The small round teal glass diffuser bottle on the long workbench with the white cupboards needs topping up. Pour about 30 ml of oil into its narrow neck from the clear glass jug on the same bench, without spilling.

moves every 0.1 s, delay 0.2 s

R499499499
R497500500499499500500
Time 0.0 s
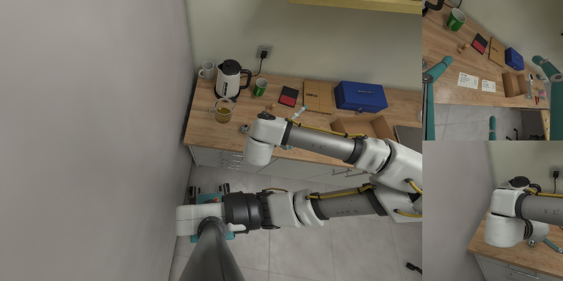C569 R580650326562556555578461451175t500404700i583548700m417548700e612581254

R494501503497499501500
R489504508494497502500t500503501i497498501m503498501
R483506515491495503500t500508502i490494503m510494503
R476510522488493503500t500502500i499500500m501500500
R470513527485491505500t500508502i489494503m511494503
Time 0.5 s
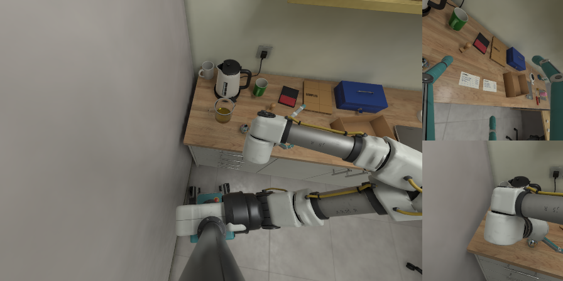C569 R579651327561558554579461453175t500404700i583548700m417548700e611580255

R466516531483489505500t500499499i502501498m498501498
R464517534482488506500t500502501i497498501m503498501
R463518535483488507500t500511502i487492503m513492503e494511542
R463518535483487508500t500501498i500500498m500500498e499522549
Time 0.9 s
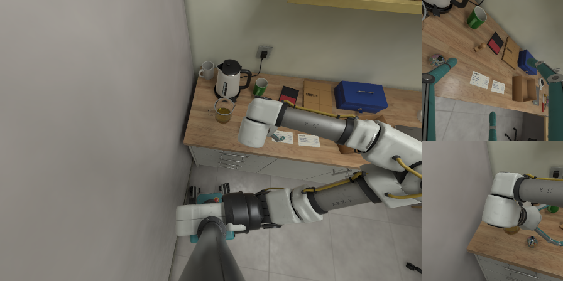C569 R570656335553569549585458467159t500412702i573542702m427542702e608579265

R463519535484487508500e500524548
R464519535484486508500t500495498i509505497m491505497e496522544
R463519535485486508500t500510502i489494502m511494502e492519540
R463519535486486509500t500503500i498499500m502499500
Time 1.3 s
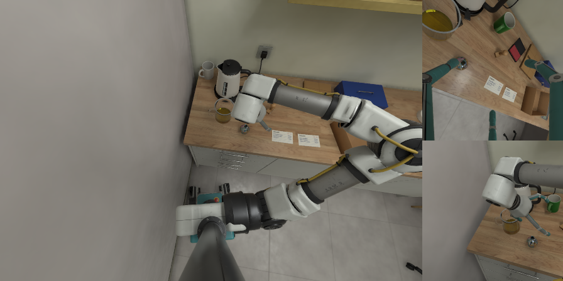C569 R553664346540582541591461489157t500413700i573542701m427542701e602585280

R463520535486485509500t500502499i499500499m501499499
R465520535486485510500t500502500i498499500m502499500
R465520534487484510500t500513502i484491502m516491502
R467520533488485511500t500502500i499499500m501500500
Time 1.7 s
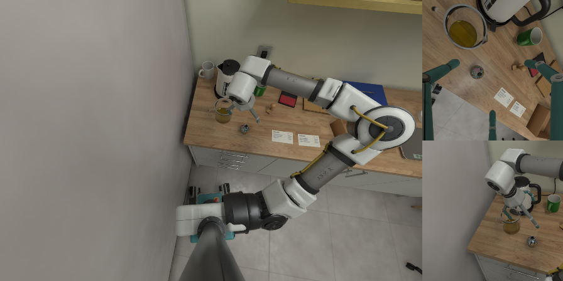C569 R540672357526592530595470510151t500417700i571541700m429541700e598590293

R468520531488484511500t500506500i494496500m507496500
R469520530488484512500t500493499i510505498m490505498
R473518527490485512500t500494499i507504498m493504498
R477516524491487511500t500494499e496532526
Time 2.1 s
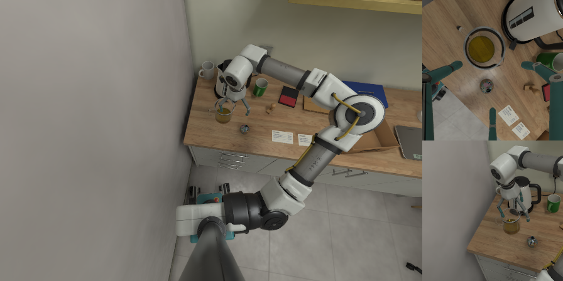C569 R528679367511598518594484531135t500424701i563537701m437537701e593597304

R482512517494489509500e497526520
R487508511495492506500
R492504506498495504500
hold
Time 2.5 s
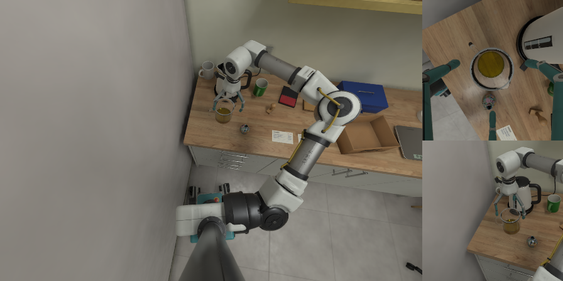C569 R519685375496600507588500547149t500419700i570540699m430540699e590606313

R498500500500499501500
hold
hold
hold
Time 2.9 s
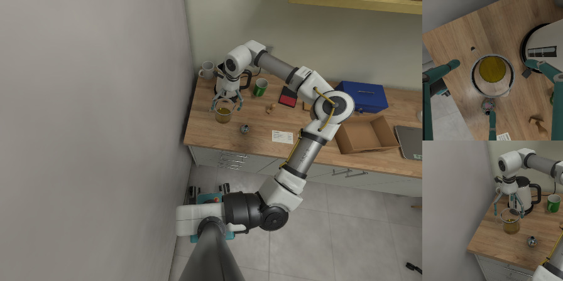C569 R517687377493600505586504551149t500419700i570540699m430540699e590609315

hold
hold
R498498497
R498497497
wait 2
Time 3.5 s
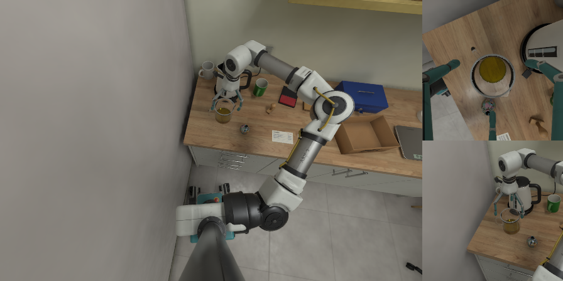C569 R517687376492600504586504551149t500419700i570540699m430540699e590609315

hold
R499503499
R499509499t500502500i498499500m502499500
R499519500500499500500t500504500i494497501m506496501
R499527501t500501500i498499500m502499500
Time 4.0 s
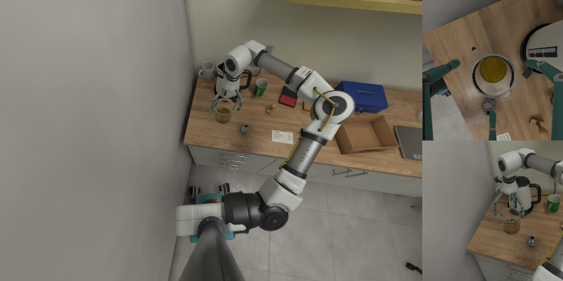C569 R517687376492600504586504551149t500419700i570540699m430540699e590609315

R498534501t500504500i496498500m504498500
R498537500500499500500t500504500i497498500m503498500
R498535499t500504500i496498500m504498500e503518508
R499531499t500504500i496498500m504498500
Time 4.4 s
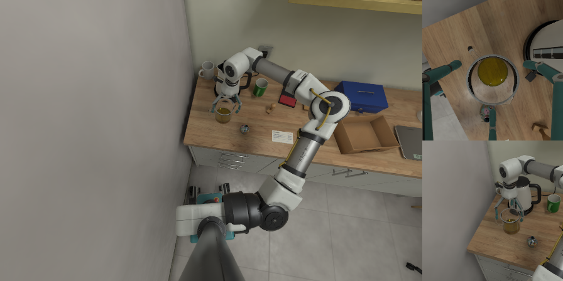C569 R517696377492600504586505551139t500423700i565538700m435538700e590611316

R500524499t500504500i496498500m504498500
R499517499t500504500
R499509498t500506501i492495501m508495501
Rt500501500i499500500m500499500
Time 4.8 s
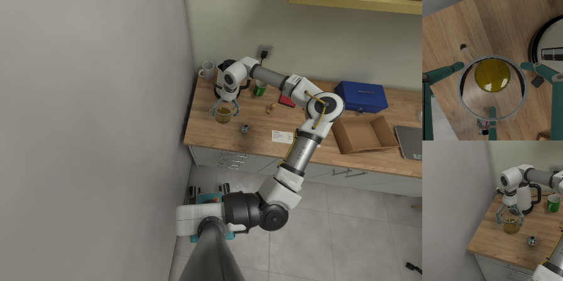C569 R517707377492600504585505552128t500429700i561535700m440535700e590616319

Rm498501500
Rt500500499i499500499m501500499
Rt500504500i497498500
Rt500505500i496497500m504498500
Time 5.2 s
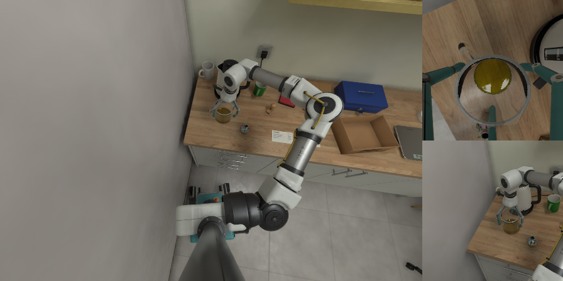C569 R517709377492600504585505552124t500431700i558534700m441534700e590617319

Rt500505500i496497500m505497500
Rt500504500i496498500
Rt500505500i496498500m504497500
Rt500505500i496497500m504497500
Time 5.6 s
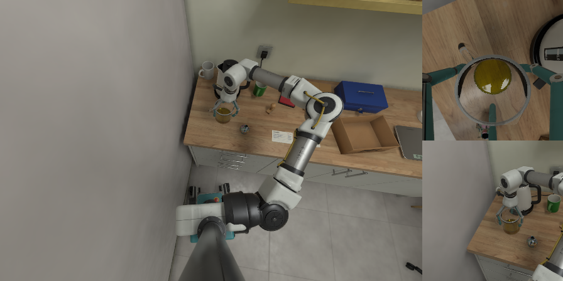C569 R517709377492600504585505552111t500437700i553531700m447531699e590617319

Rt500505500i496497500m504497500
Rt500505500i496497500m501500500
Rt500507500i491495500m509495500
Rt500520498i474486497m526485497
Rt500533496i459477492m542475492
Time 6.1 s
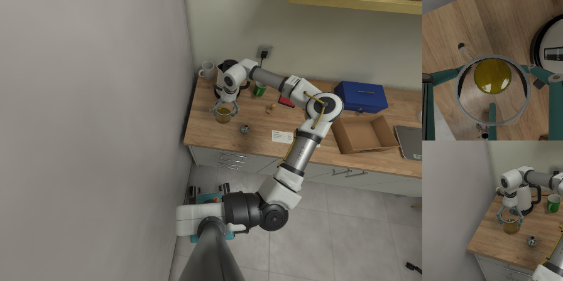C569 R517709377492600504585505552103t500442700i550529700m450529699e590617319

Rt500536495i455474490m546473490
Rt500534495
hold
hold
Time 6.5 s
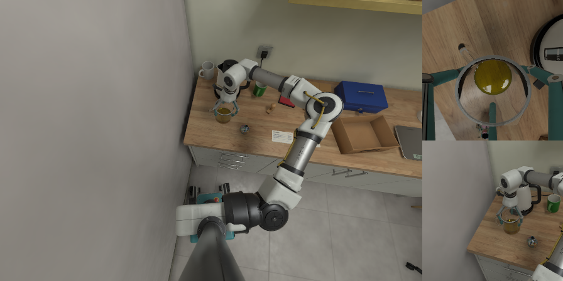C569 R517709377492600504585504552099t500445699i548528699m451529699e590617319

R499492499i455475490
R500485498
R501474495500503503500
R504465490500506506500
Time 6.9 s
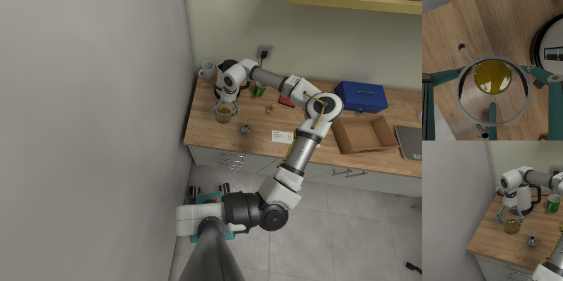C569 R517709377493600504585504552098t500446699i548528700m451529699e590617319

R508464486500509512500
R512473484500510517500
R513483484500510521500e551518469
R513490484500509523500e549518466
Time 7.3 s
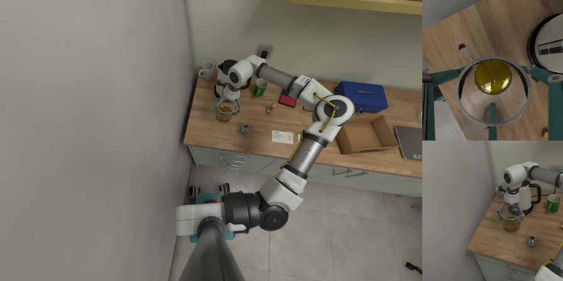C569 R518699374485599505588511546098t500446699i548529700m451529699e595615315

R512494484500508524500e548520463
R512497484501508524500e546520460
R512500483502508524500e545528459
R512502483503508524500e543535458
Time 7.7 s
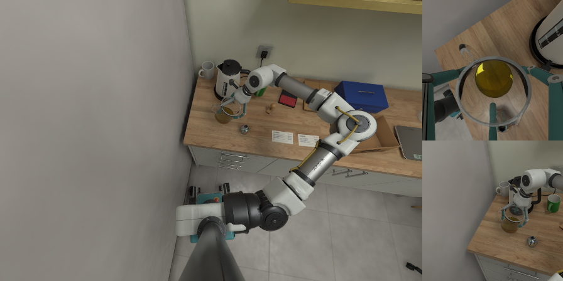C569 R521697369461592508586534537098t500446699i547529700m451529699e611619303

R511504482503508524500e541539456
R511506482503507523500e537539455
R510506482504507522500e532539455
R509506484504507521500e526538458
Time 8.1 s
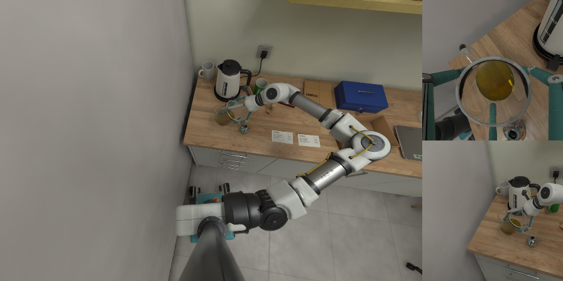C569 R528697366439578516578555529098t500447699i547530699m450530699e629628290

R507505486504506519500e522533461
R505504489503505516500t500531496m546473490e515527469
R503503491503504512500e511523476
R502501493503503510500e508518479
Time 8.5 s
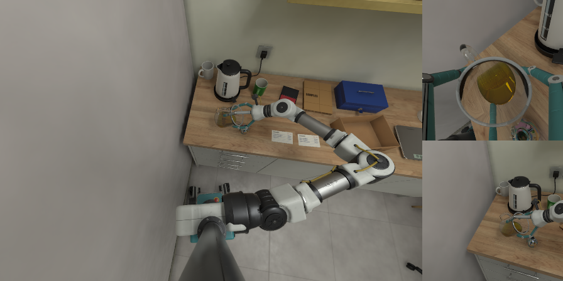C569 R529699363424561524565571527098t500447699i547530699m450530699e638639276

R502500494502502508500
R501499494502502506500
hold
hold
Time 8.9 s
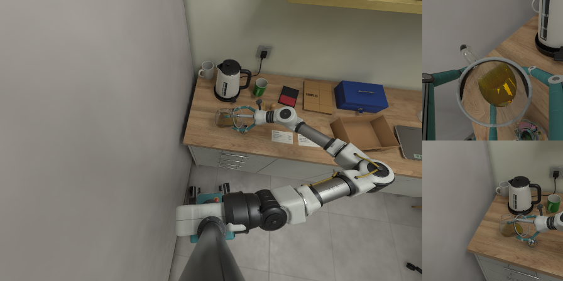C569 R530699361419552529558577527098t500448699i547531699m450531699e640645269

hold
hold
Rt500529496i456471489m547473490
hold
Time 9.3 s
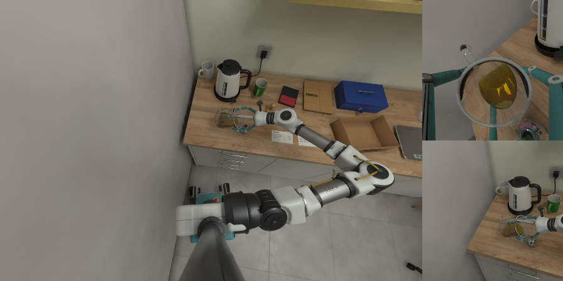C569 R530700361419550530557577527098t500448699i547531699m450531699e641646268

R499496497
hold
Ri456472490m547473490
hold
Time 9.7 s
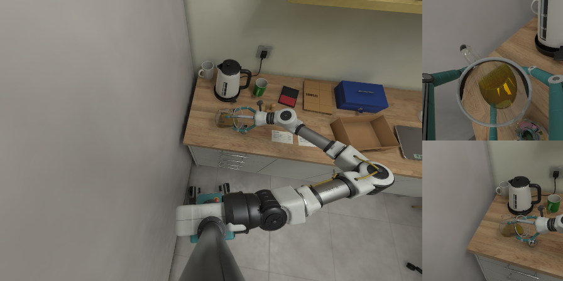C569 R530699361419550530557577527098t500448699i547531699m450531699e641646268

hold
hold
hold
hold
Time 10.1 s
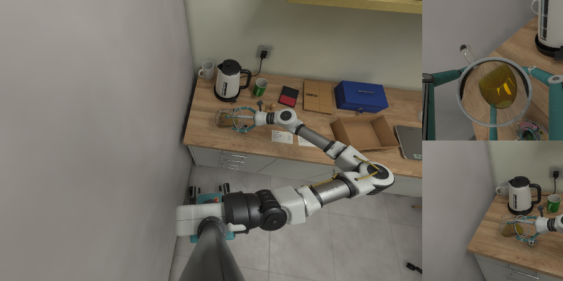C569 R530699361419550530557577527099t500448699i547531699m450531699e641646268

hold
R500497498500500502500
R500498498
R502499498501500503500
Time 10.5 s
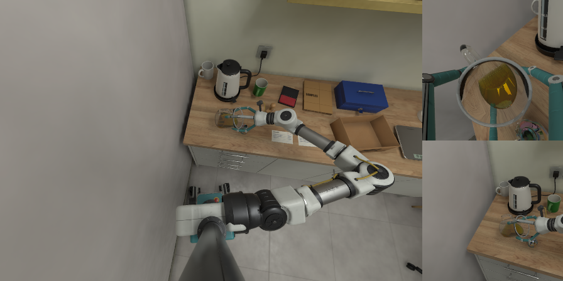C569 R530699361419550530557577527099t500448699i547531699m450531699e641646268

R504501497502500504500
R507503497502500505500t499529496i456473490m547474490
R509505496502500505500
R511504496501500505500e504508489
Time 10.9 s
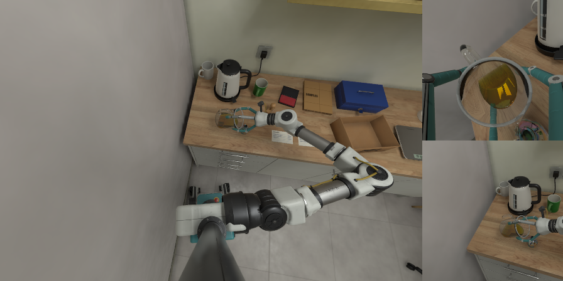C569 R531700360417547530555579527099t500448699i547531699m450531699e641648267

R511503496501499505500
R509501496502499505500
R507500496502500505500
R504498497501500504500
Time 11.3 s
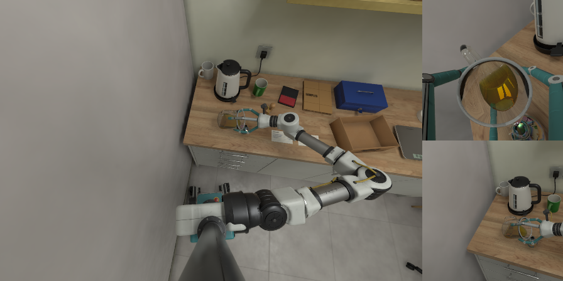C569 R534703360415543530551581529099t500448699i547531699m450532699e642651264

R501496498501500504500
R500495498
hold
hold
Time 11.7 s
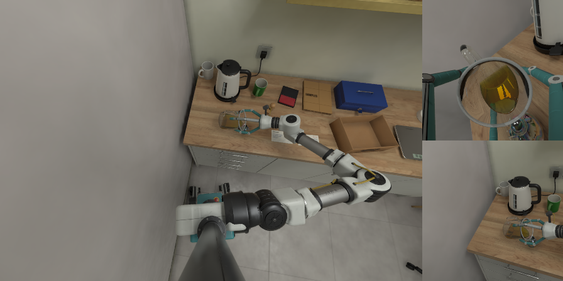C569 R536703360413539530547583530099t500448699i547531699m450532699e642653262

hold
hold
hold
hold
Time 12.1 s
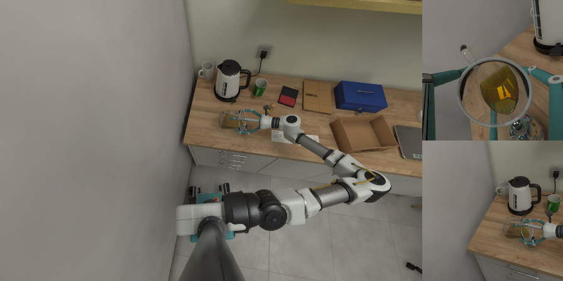C569 R536703360413538531547583530099t500448699i547531699m450532699e643653262

hold
hold
Rt499528496i456474490m548474490
hold
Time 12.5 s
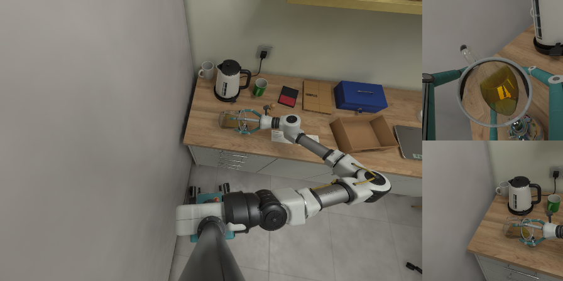C569 R536703360413538531547583530099t500448699i547531699m450532699e643653262

hold
hold
hold
hold
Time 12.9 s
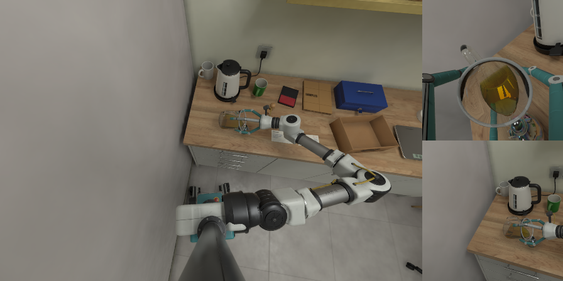C569 R536703360413538531547583530099t500449699i547532699m450532699e643653262

hold
Rt499528497m548474490
Rt499528497
Rt499528497
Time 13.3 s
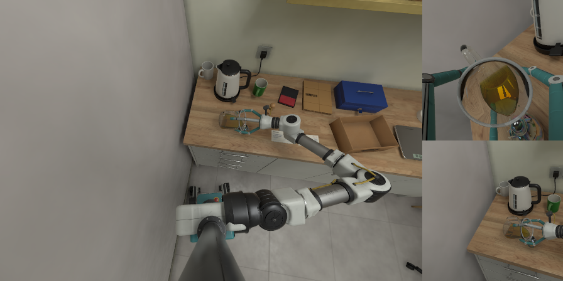C569 R536703360413538531547583530099t500449699i547532699m450532699e643653262

Rt499527497m548474490
Rt499527496
Rt499527496
Rt499527496
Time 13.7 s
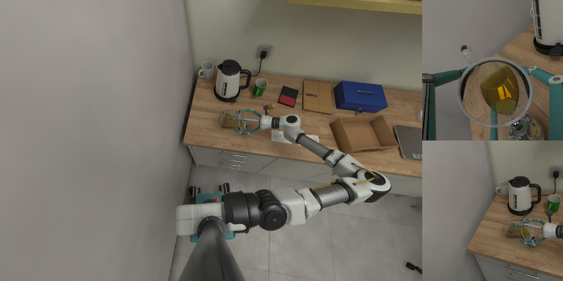C569 R536703360413538531547583530099t500449699i547532699m450533699e643653262

Rt499527497
Rt499527497
Rt499527496
Rt499527496
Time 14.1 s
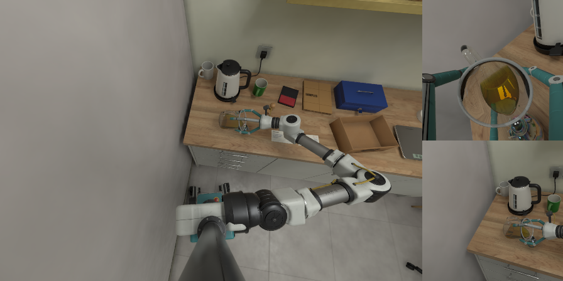C569 R536703360413538531547583530099t500449699i547532699m450533699e643653262

R499496498501500502500t499526496i455473490
Rt499526496
R499496497501500503500t499526497
R500496497t499526497
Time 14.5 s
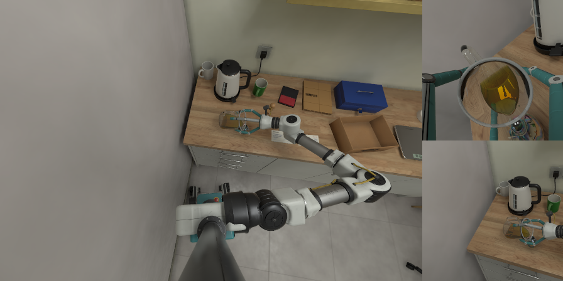C569 R536703360413538531546583530099t500449699i547532699m450533699e643653262

R500496498501500503500t499526496
R500496498t499526496
R500496498t499526496
R500496498501500502500t499526497e501498499
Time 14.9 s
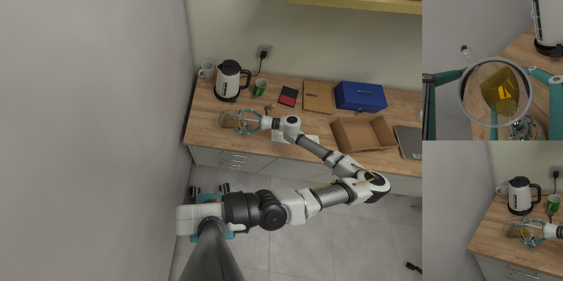C569 R536703360412536531545584530099t500449699i547532699m450533699e643653261

Rt499526497m548474490
R499496498t498526496
Rt498526496i456473490
R499496498500500501500t498526497
